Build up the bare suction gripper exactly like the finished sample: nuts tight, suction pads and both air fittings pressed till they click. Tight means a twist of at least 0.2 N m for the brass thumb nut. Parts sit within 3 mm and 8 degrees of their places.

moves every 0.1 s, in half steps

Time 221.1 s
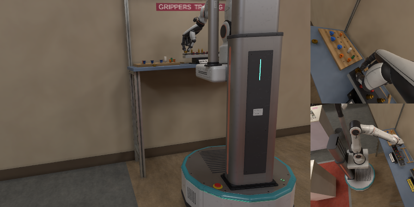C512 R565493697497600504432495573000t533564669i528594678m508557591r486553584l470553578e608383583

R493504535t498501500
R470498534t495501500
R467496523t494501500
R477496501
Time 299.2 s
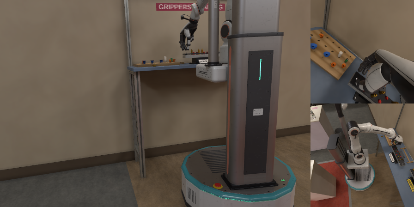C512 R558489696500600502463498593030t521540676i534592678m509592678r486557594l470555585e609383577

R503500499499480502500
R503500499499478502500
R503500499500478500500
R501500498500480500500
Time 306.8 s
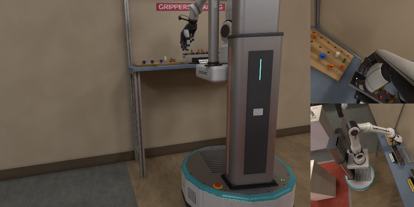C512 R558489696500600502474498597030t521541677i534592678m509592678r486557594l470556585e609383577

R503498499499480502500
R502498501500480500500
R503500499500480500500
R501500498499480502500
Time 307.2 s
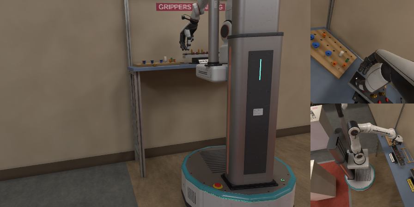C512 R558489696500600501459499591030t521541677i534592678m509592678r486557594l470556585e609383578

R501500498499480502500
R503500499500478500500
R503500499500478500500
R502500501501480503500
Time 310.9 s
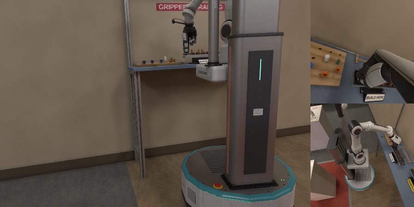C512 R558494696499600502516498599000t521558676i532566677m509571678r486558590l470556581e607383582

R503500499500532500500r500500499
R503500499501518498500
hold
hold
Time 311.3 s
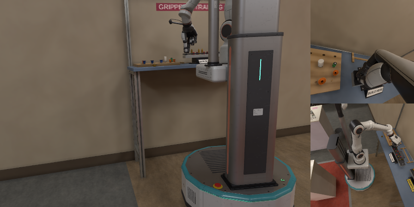C512 R558494696500600503531498595000t521558676i532566677m509571678r486558589l470556581e605384584

hold
Rt500502499i501505501m500502499r500500501
Rt500492500i502512502m500512500r500500503l500500502
Rt500484500i503524502m499515500
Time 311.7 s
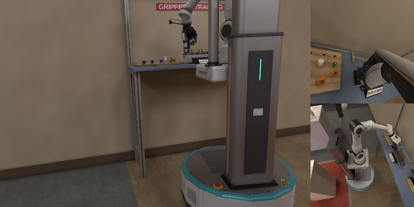C512 R558494696500600502530498595000t521555676i533571678m509578677r486558591l469556582e605384584

Rt500482501i501526501m500519501r499500503l500500503
Ri500519501
R501498498t500495500i499507499m500507500l501500501
hold
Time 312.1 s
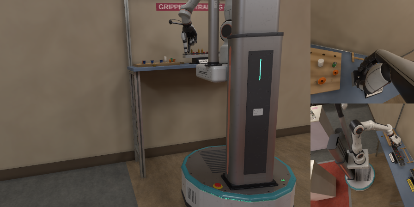C512 R559494696500600502530498595032t521540677i534593678m509593678r485558593l470556584e605384584

hold
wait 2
R501492498
R501484498
R502476501
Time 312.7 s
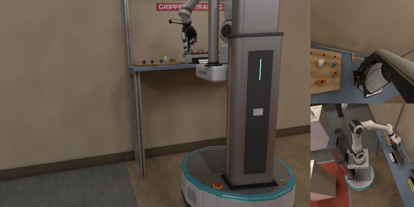C512 R558492696500600502530498595032t521540676i534593677m509593678r485558593l470556584e605384583

R502472501
R503478499
hold
hold
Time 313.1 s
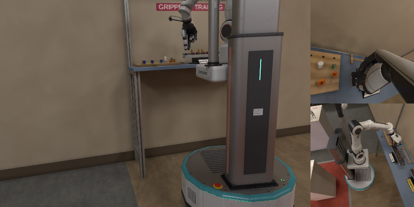C512 R559488696500600502530498595032t521540676i534593677m509593678r485558593l470556584e606383582

R500500500500492500500t500501500m500499500
R500498500500484500500t500502500
R503498499500476500500t500508499i500498500m500496499r500500498l500500498
R503500499499470502500t500501500i500501500m500499500r500499500l501500500
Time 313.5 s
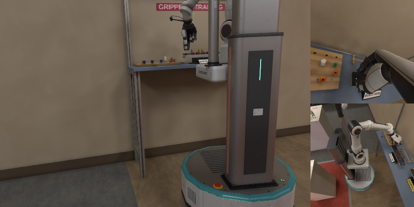C512 R558488696501600502520498598029t522542676i534593677m509592678r485558593l470556584e607383581

R503500499499470502500t500506499i500498500m500497499r500500498l500500499
R503498499502474501500t500496501i500500501m500502501r500500502l500500501
R500498500502478501500l500500501
R500498500500480500500
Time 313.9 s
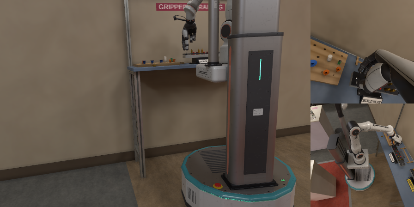C512 R558488696500600502499498600028t521543676i534592678m509592678r486557593l469556584e609383578

R503500499499480502500
R503500499501480503500
R503500499502480501500
R501498498500480500500
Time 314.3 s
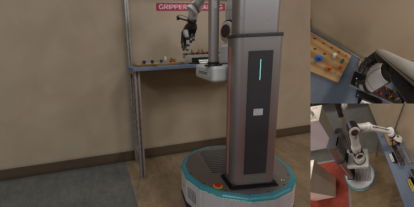C512 R558489696500600502484498599030t521541677i534592678m509592678r486557594l469556585e609383577

R503498499499480502500
R502498501499480502500
R502500501502480501500
R501500498502480501500
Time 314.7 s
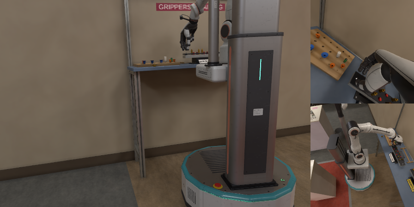C512 R558489696500600502469498595030t521541677i534592678m509592678r486557594l469556585e609383577

R501500498499480502500
R502498501499480502500
R502500501500478500500
R501500498500478500500
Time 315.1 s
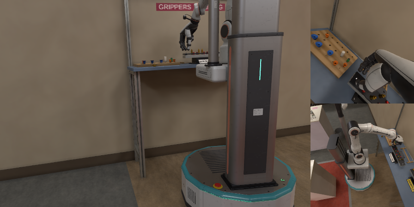C512 R558489696499600501454498589030t521541677i534592678m509592678r486557594l469556585e609383578

R501500498500480500500
R503500499499480502500
R501500498499478502500
R502500501500478500500
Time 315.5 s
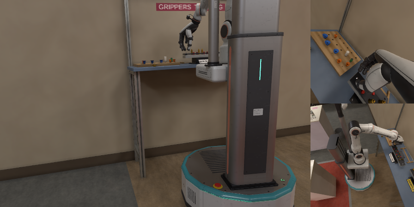C512 R558489696499600501440499580030t521541677i534592678m509592678r486557594l469556585e608383581

R503502499500474500500
R503504499499470502500
R502514501499478502500
R501526498500490500500
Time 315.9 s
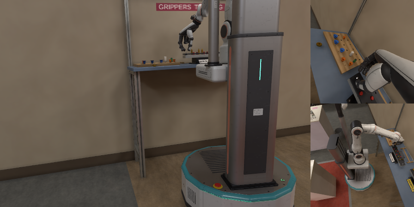C512 R558491696499600501426499567030t521541677i534592678m509592678r486557594l469556585e607384585

R501520498500496500500
hold
hold
hold
R502500496t500506500i500494500m500494500
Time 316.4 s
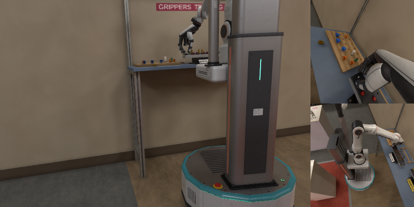C512 R558494696499600501425499566030t521541677i534592678m509592678r486557594l469556585e607384587

R502502496502502501500
Rt500506500i500493500m500494500
Rt500505500i500493500m500494500
Rt500505500i500493500m500494500
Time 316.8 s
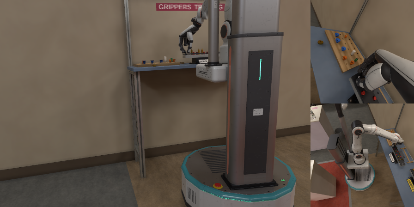C512 R558494696498600501425498567016t522548677i534584679m509585678r486557594l469556585e607384586

R503498499500502500500t500505500i500493500m500494500
R503498499500516500500t500505500i500493500m500494500
R501500498500530500500t500505500i500493500m500494500
R501500498500538500500t500505499i500495499m500494499
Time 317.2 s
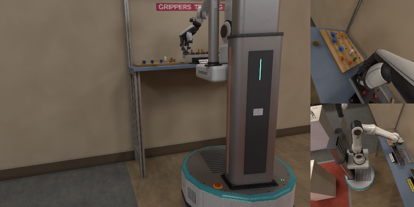C512 R558494696499600501434498575002t522554677i534576679m509577679r486557594l469556585e607384584

R501500498500538500500t500506500
R501498498500534500500t500504499i499498499m500498499r500500499
R501498498501530498500t500505498i499496499m500498499r500500497l501500498
R500500500501530498500l501500497
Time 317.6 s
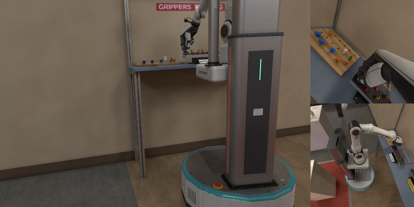C512 R558494696499600501455499589000t521557676i533572678m509574677r486557593l469556584e608383580

R500500500501530498500t501505498i499495499m500497499r500500497
R500498500500530500500
R502498501500530500500
R503500499501532498500l500501499
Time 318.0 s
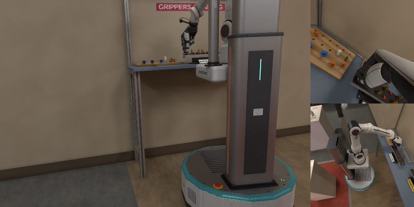C512 R558494696499600501476499597000t521558676i533568677m509572677r486557590l470556582e608383579

R501500498501534498500r500501499
R503498499501536498500
R504498502501538498500
R502500501501538498500
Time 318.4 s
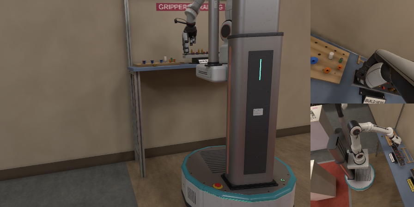C512 R558494696499600502503498600000t521558676i533568677m509572677r486558590l469557581e608383580

R503500499499538497500
R503500499499538497500
R503500499499530497500
hold
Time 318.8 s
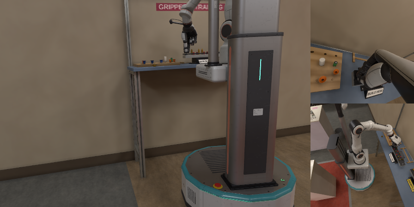C512 R558494696500600502529498596000t521558676i532567677m509572677r486558590l469557581e605384584

R503500499500504500500
hold
hold
Rt500502499i501502500m500501499
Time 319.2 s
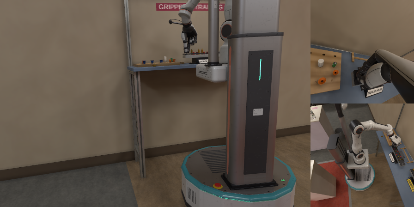C512 R559494696500600502531498595000t521558676i532567677m509572677r486558590l469557581e605384584

Rt500494500i502511502m500509500r500499502l501499502
Rt500485501i502520502m500515501r500500503l500500502
Rt500482501i501521501m500519501r500500503l500500503
Ri500518501m500513501r500500502l500500502
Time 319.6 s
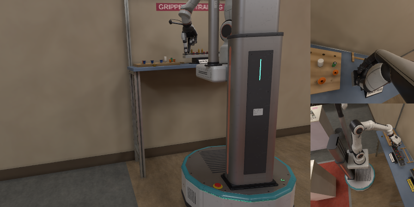C512 R559494696500600502531498595024t521543676i534587678m509590678r486558593l469556584e605384584

Ri499509499
Rl501499501
Ri500500499
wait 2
R501494498
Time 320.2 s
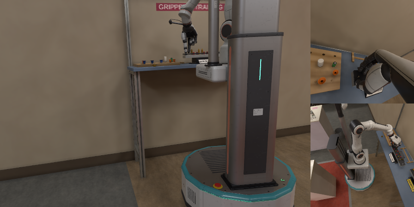C512 R559494696500600502531498595032t522540676i534593678m509593678r486557593l470555585e605384584

R501488498
R501478498
R502470501
R502474501
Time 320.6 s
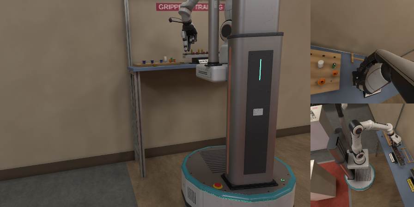C512 R559490696500600502531498595032t521540676i534593678m509593678r486557593l470555585e606384583

R503488499
hold
hold
R501498498500492500500t500502500m500499500
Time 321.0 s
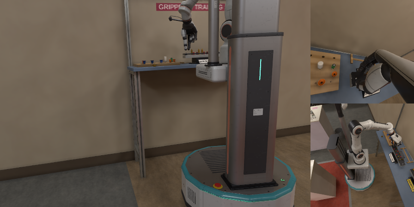C512 R559488696500600502531498595032t521540676i534593678m509593678r486557593l470555585e606383582

R501498498500484500500t500506499i499498500m500497499r500500498l500500498
R503500499500474500500t500502500i499500500m500499500r500500501l500500499
R502500501500468500500t500499500i500499500r500500501l501500500
R502498501500472500500l501500501
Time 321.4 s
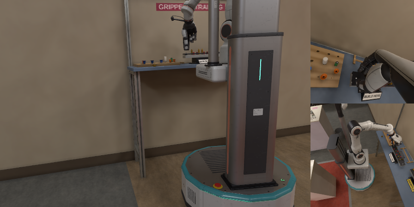C512 R558489696501600501513498599028t522543676i533593678m509592678r486557594l470555584e608383580

R501498498501476503500
R501500498501478503500
R503498499502480501500
R503498499500480500500
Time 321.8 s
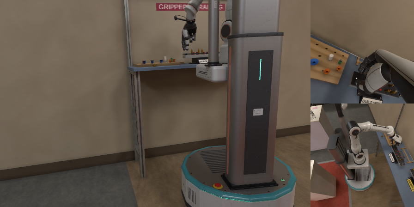C512 R558489696500600502496498600030t521541676i534592678m509592678r486557594l470555584e609383578

R501500498499480502500
R502500501501480503500
R502498501502480501500
R503498499500480500500
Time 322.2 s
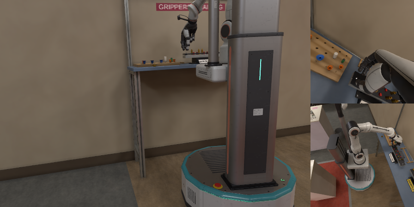C512 R558489696500600502480498598030t521541676i534592678m509592678r486557594l470555584e609383577

R501500498500480500500
R500500500499480502500
R501500498499480502500
R503498499502478501500
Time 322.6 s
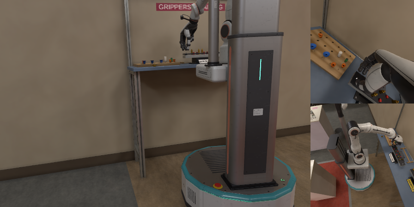C512 R558489696500600501465499594030t521541676i534592678m509592678r486557594l470555584e609383577

R503498499502478501500
R502500501499480502500
R500500500499480502500
R501500498500480500500
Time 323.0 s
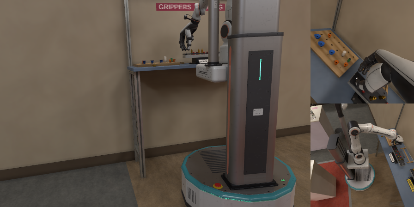C512 R558489696499600501451499587030t521541676i534592678m509592678r486557594l470555585e609383579

R503498499500478500500
R501500498499478502500
R503500499499478502500
R503502499500474500500
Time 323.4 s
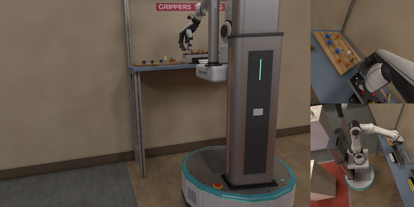C512 R558489696499600501437499577030t521541676i534592678m509592678r486557594l470555584e608383581

R500504500500470500500
R500514500500478500500
R503526499499490502500
R503520499
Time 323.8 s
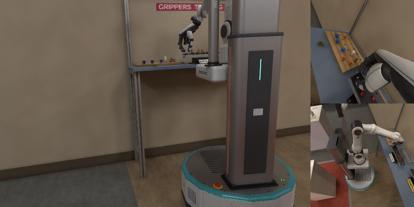C512 R558492696499600501425499566030t521541676i534592678m509592678r486557594l470555585e607384586

hold
R501498498500500500500
hold
Rt500502500i500498500m500497500
R502500496t500504500i500496500m500495500
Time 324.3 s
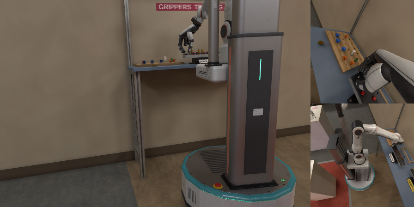C512 R558493696499600501425499566029t521541676i534592678m509592678r486557594l470555585e607384587

R502502496i500496500m500495500
Rt500504500i500496500m500495500
Rt500503500i500496500m500495500
Rt500503500i500496500m500495500
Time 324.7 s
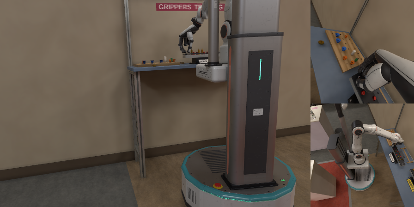C512 R558494696499600501425499566019t522546676i534586678m509585678r486557594l470555585e607384587

R501500498501502498500t500503500i500495500m500495500
R501500498503516499500t500503500i500495500m500495500
R501498498502530501500t500504500i500495500m500495500
R503498499500536500500i500495500m500495500
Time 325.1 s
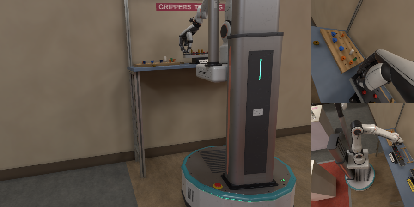C512 R558494696499600501433498574009t522549676i534581678m509579678r486557594l470555585e607384584

R502498501500536500500t499504500i500495500m500495500
R500498500500534500500t499504500i500495500
R501498498501530498500t500504500i500495500
R501498498501528498500t500504500i500497500
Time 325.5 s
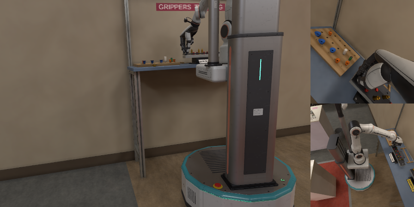C512 R558494696499600501454499589000t521554676i534575678m509574678r486557594l470555585e608383581

R500498500501530498500t500504500
R501498498501530498500t500504500
R503498499501530498500t500501499i499498499m500498499
R503500499501530498500t501505498i499496499m500496498r500500498l500500499
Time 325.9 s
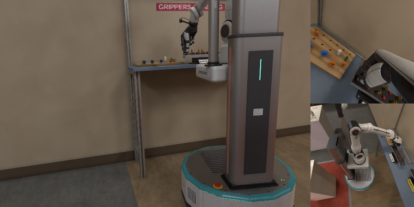C512 R558494696500600501476499597000t521557677i534573678m509574678r486557594l470555585e608383579

R503500499501532498500t501505498i499496499r500500497l500501498
R503498499501536498500r500500496l500501497
R503498499501538498500
R503498499501538498500
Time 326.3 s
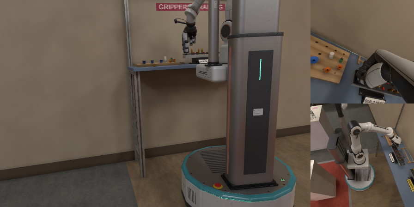C512 R558494696500600502502498600000t521558676i533570677m509572677r486557590l470556582e608383580

R503498499501538498500
R503498499498538499500r500501499
R503500499498532499500
R500500500499516497500i500501500
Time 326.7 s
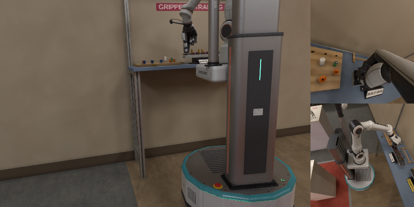C512 R559493696500600502528498596000t522558676i533569677m509572677r486558590l470556581e605384584

R501500498i500499500
hold
Ri500499500
Rt500503499i500501500m499499499
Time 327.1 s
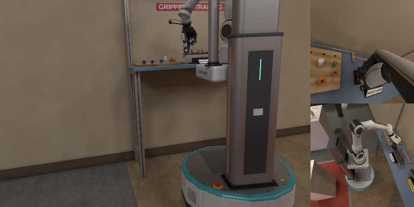C512 R558494696501600502530498595000t522558676i533569677m509572677r486558589l470556581e605384584

Rt500495500i501509501m500507500r500500502l500500501
Rt500486501i501512500m500515501r500500503l500500502
Rt500482501i501519501m500515500
Ri500517501m500515501r500500503l500500502
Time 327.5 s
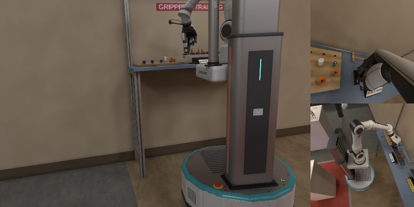C512 R559494696501600502530498595015t522547676i534581677m509585678r486558592l469556583e605384584

Rr500499502l501499501
Ri500506500l501499501
hold
hold
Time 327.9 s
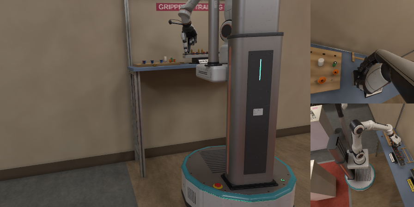C512 R559494696501600502530498595032t522540677i534593678m509593678r486557594l470555585e605384584

hold
R503496499
R503488499
R501478498
R500470500
